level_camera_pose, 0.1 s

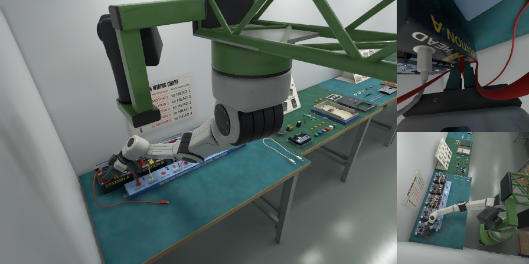R -468 732 813, -74 66 -11, 15 0 -99, 12. Base. Camera 812, -3 53 85, 100 5 0
R383683453426566489515500401012 B500500500

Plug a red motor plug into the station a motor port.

R383684453427567489515500401026
